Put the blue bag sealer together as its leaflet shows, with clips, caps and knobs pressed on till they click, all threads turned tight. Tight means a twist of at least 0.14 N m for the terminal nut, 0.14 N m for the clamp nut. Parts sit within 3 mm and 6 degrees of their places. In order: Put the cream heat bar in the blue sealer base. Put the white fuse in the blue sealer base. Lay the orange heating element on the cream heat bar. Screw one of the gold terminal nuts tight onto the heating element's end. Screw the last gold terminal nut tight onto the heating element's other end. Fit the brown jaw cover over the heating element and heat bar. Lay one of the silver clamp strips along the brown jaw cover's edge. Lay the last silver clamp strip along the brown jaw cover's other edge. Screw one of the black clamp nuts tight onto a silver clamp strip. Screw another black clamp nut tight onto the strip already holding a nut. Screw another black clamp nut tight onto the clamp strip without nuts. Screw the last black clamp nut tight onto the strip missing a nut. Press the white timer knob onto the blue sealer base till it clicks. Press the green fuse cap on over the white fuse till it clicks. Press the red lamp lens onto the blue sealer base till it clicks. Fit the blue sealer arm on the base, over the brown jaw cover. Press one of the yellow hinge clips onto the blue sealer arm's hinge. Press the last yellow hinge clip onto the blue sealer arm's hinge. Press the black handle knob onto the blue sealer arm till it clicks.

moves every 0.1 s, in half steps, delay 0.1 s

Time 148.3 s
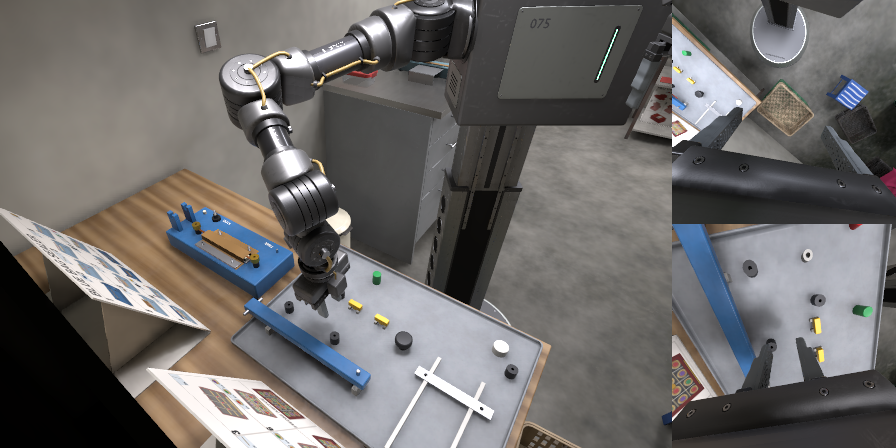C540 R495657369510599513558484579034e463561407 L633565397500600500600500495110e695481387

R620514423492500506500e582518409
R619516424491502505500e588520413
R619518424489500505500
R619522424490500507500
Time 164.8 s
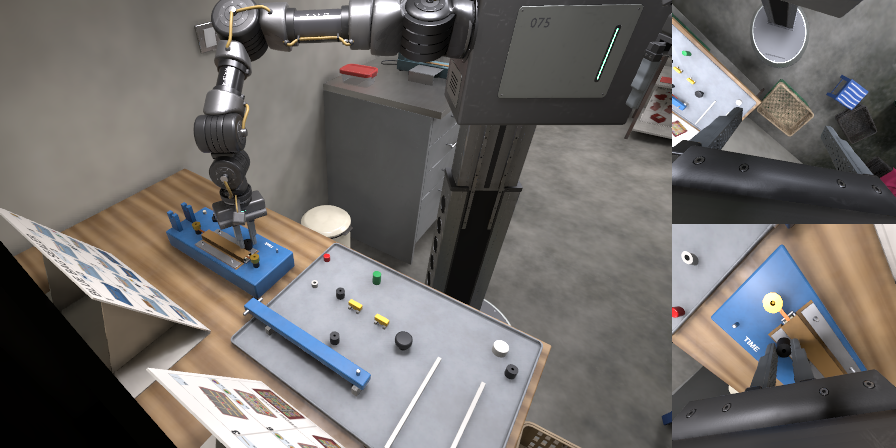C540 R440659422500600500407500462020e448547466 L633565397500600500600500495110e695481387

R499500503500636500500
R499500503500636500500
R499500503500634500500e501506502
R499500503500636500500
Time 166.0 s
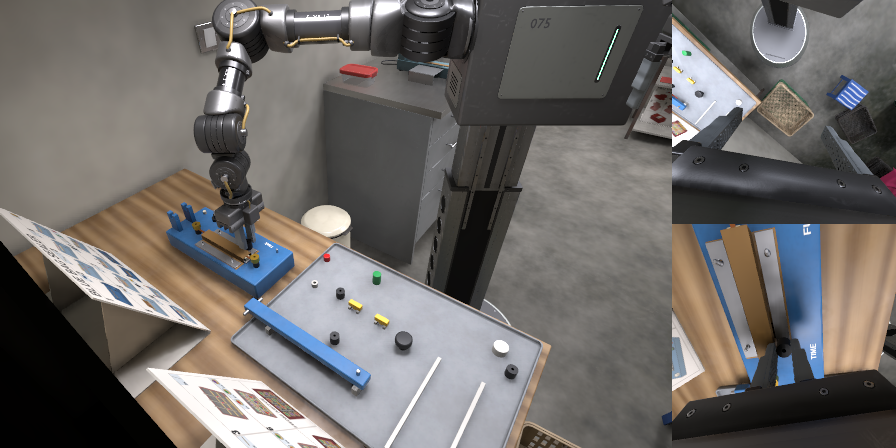C540 R440659422500600500561500579020e448548467 L633565397500600500600500495110e695481387

R502500504499636498500
R502500504499636498500
R502500504499636498500e502506504
R502500504502636499500
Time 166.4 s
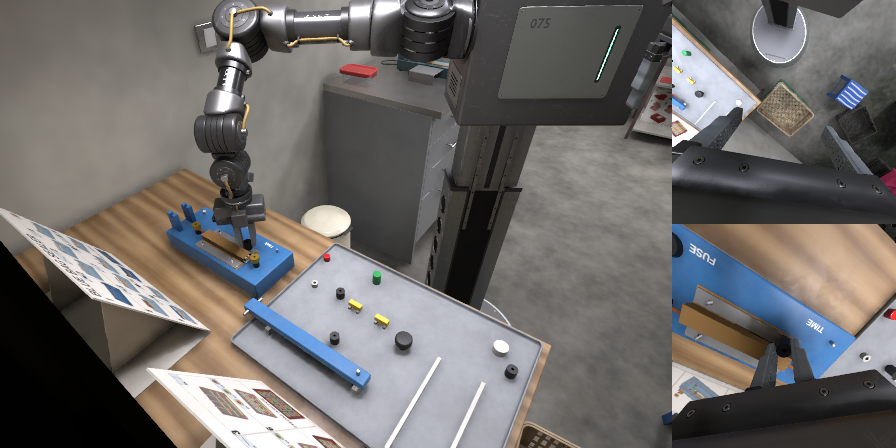C540 R440659422500600499600500504020e448548467 L633565396500600500600500495110e695481387

R502500504501636497500
R501500502499634498500
R503500501499636498500
R503500501499628498510e501506502
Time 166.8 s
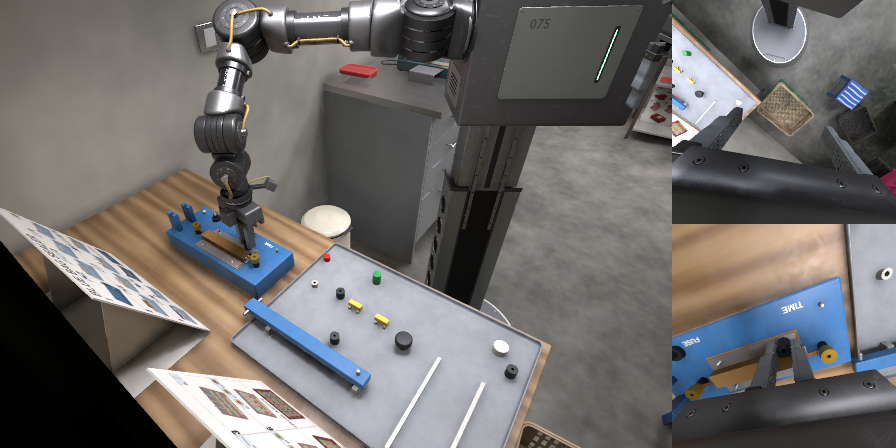C540 R440659422499600500567500426020e448549468 L633565397500600500600500495110e695481387

R503500501499588498506
R503500501499540498500
hold
R500500500500494500500
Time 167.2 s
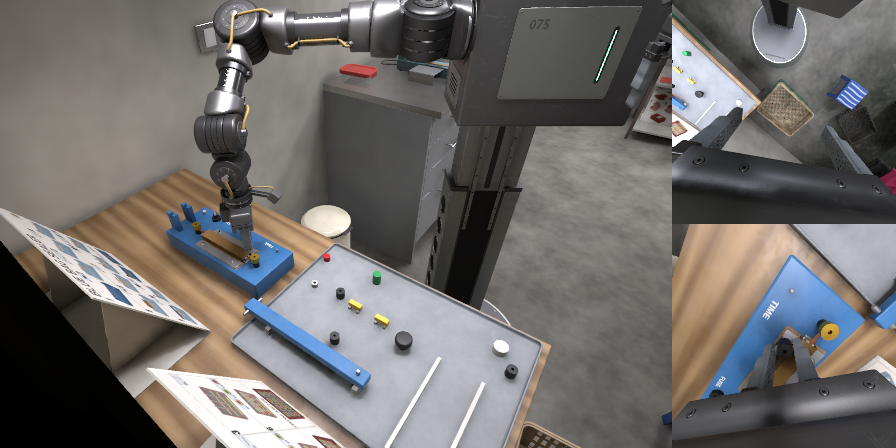C540 R440659422500600500523500403026e448550468 L632565397500600500600500495110e695481388

R500500500500454500500
R500500500500408500500
R500500500500376500500
R500498500500368500500
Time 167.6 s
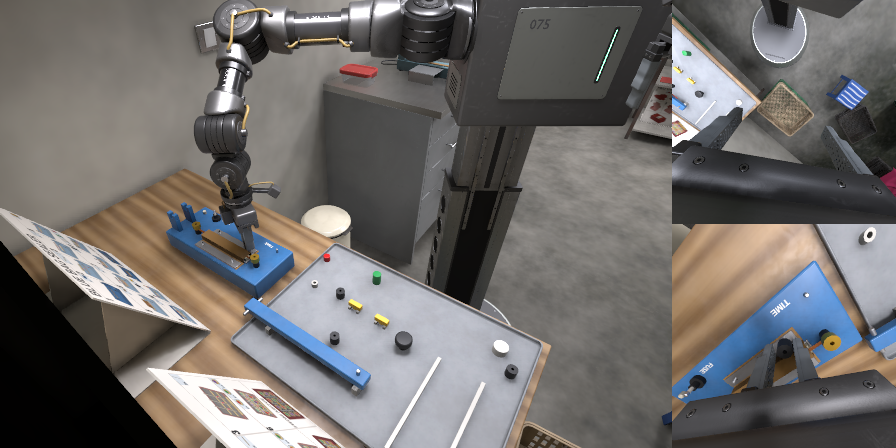C540 R440659422500600500556500417026e448549468 L633565397500600500600500495110e695481388

R500498500500370500500
R500500500500370500500e501502502 Le500498500
R500500500500368500500
R500500500498368501500
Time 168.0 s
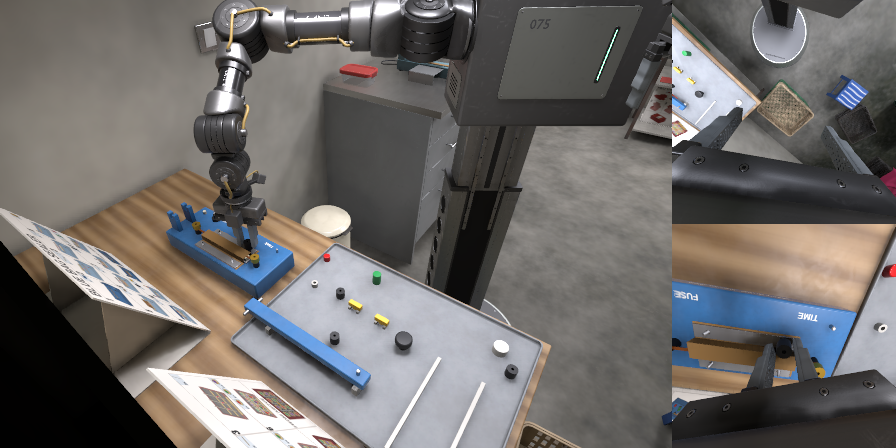C540 R440659422500600500599500487026e448549467 L633565397500600500600500495110e695481388

R501500502500370500500
R500500500500370500500
R500500500501368502500
R500500500498368501500
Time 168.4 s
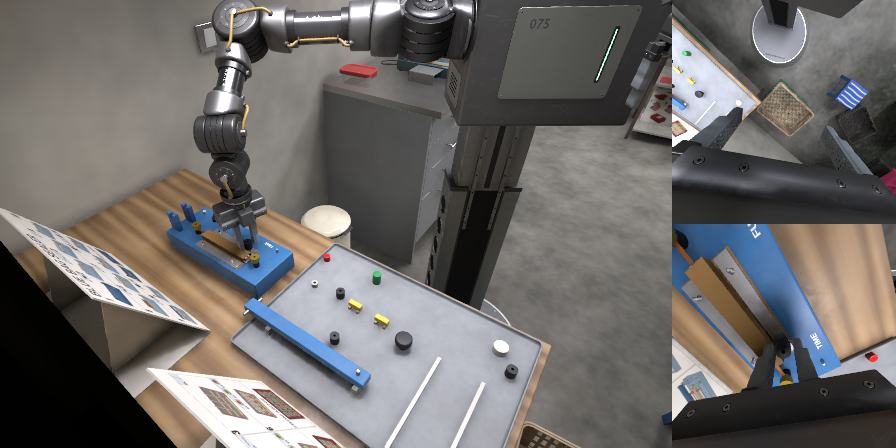C540 R440659422500600500575500566026e448548467 L633565397500600500600500495110e695481388

R500500500498370501500
R500498500500368500500e500502504 Le500498500
R500498500501368502500
R500498500500368500500
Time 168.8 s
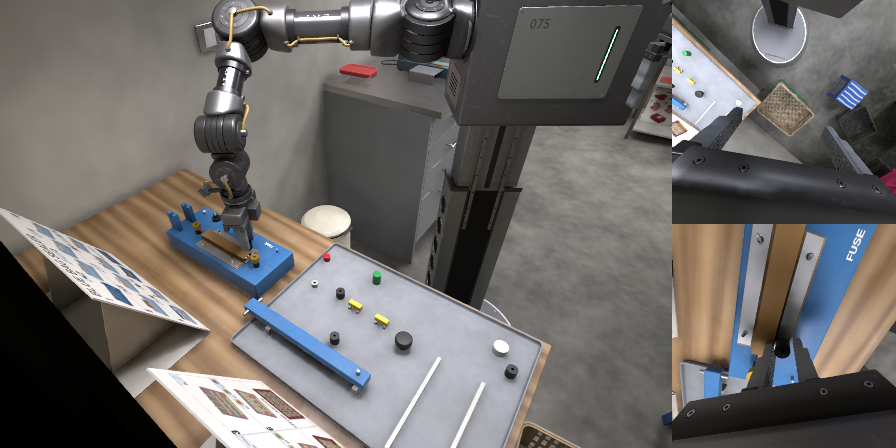C540 R440659422500600500501500600026e448548467 L633565397500600500600500495110e695481388

R501500502500368500500
R500500500500370500500
R502500499498370501500
R500500500498370501500
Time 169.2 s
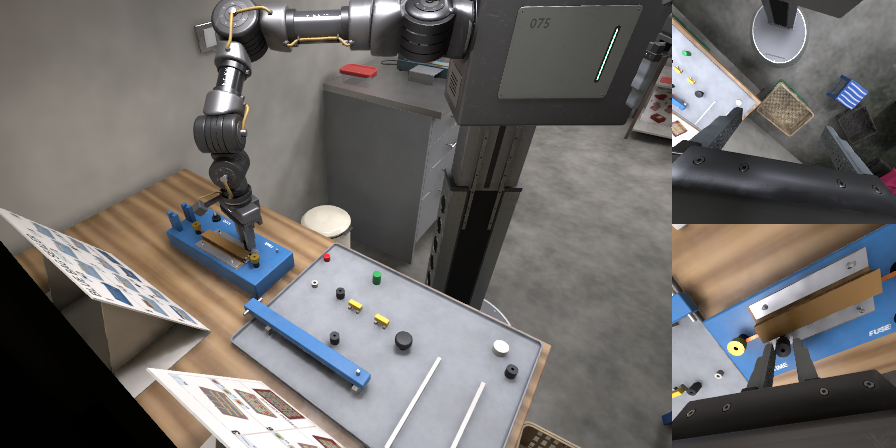C540 R440659422500600500426500567026e448548467 L633565397500600500600500495110e695480388

R500500500498368501500
R500500500500368500500
R500500500500368500500e500504500 Le500498500
R499498498500368500500
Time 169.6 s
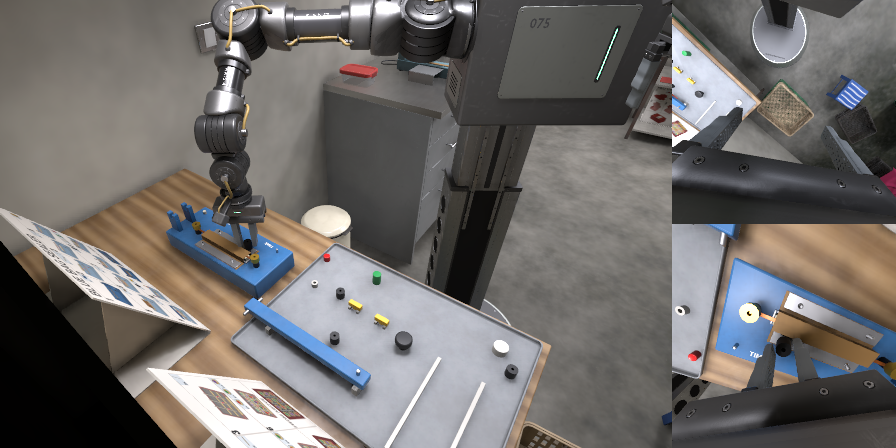C540 R440659422500600500401500488026e448547466 L633565397500600500600500495110e695480388

R499498498500370500500
R503500501501376502500
R503500501500416500500
R502500499500462500500
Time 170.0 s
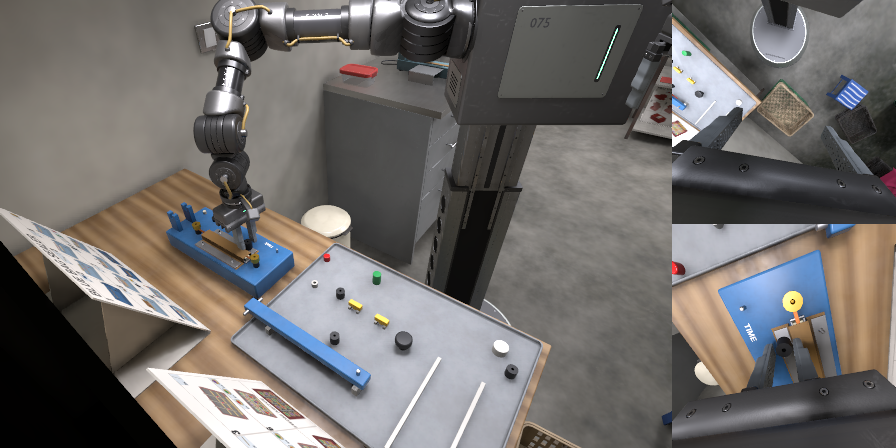C540 R440659422500600500440500420026e448547466 L633565397500600500600500495110e695480388

R498500501500492500500
R500500500
hold
R500498500500500500489
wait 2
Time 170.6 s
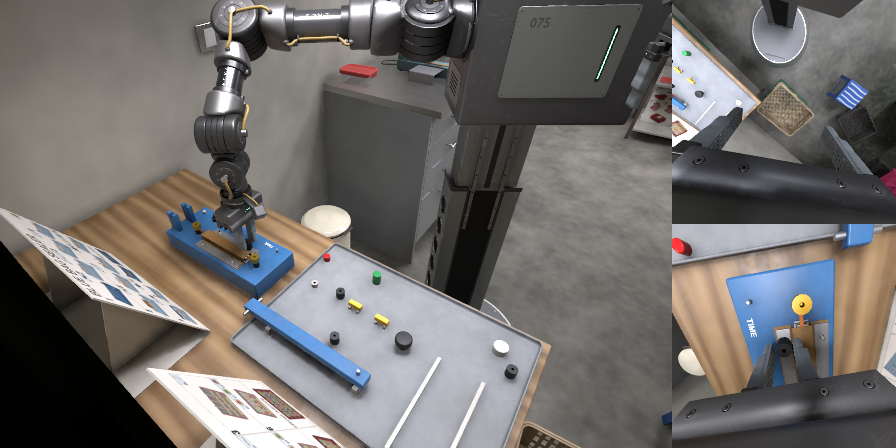C540 R440659422500600500448500415026e448547466 L633565397500600500600500495110e695480388

hold
hold
hold
R501500502500526500492
R501500502500570500500
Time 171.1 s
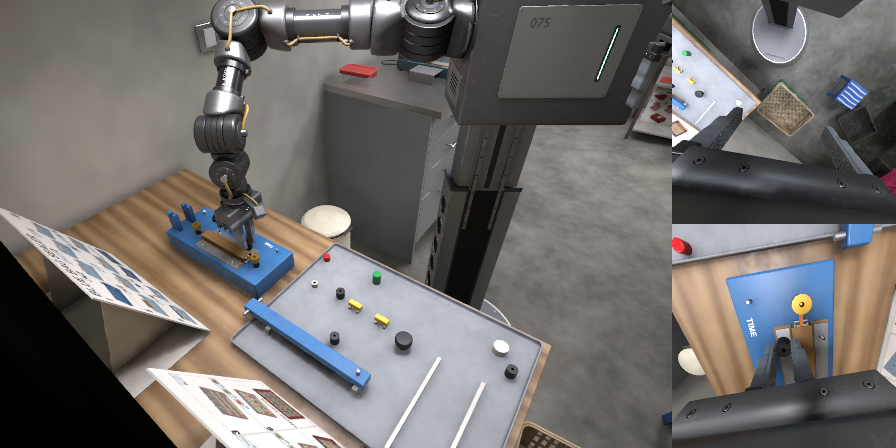C540 R440659422500600500448500415020e448547466 L633565397500600500600500495110e695480388

R501500502500610500500
R500500500500628500500
R500500500500630500500e501506506 Le500500500
R500500500500630500500
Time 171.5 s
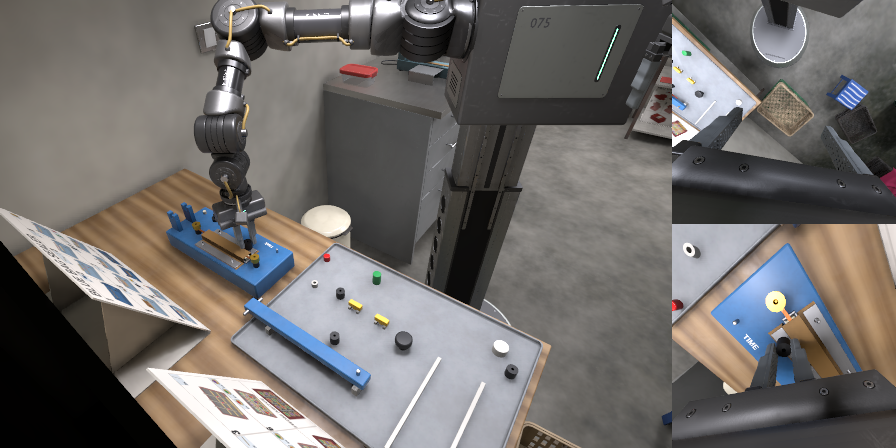C540 R440659422500600500410500457020e448547466 L633565397500600500600500495110e695480388

R500500500500630500500
R500500500500632500500
R500500500500632500500
R500500500500632500500
